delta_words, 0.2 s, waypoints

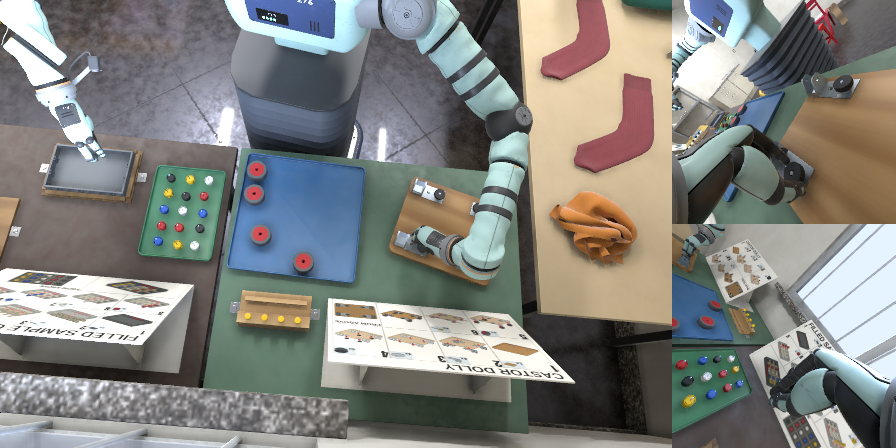R -419 847 429, 6 98 -16, 37 -17 -91, 0, tips 12 34 104, 18 42 105, 4 41 105. L 267 1027 303, 0 100 0, 78 0 -62, 16, tips 13 -19 105, 12 -59 105, 6 -37 56. Base. Camera 1065, 6 94 32, 100 -6 0

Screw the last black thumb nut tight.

R right 1 up 1 away 1t500504499i500497499m500499500 L right 2 away 1 ccw 28 open 1t501500500i500499500m500500500 B500500500
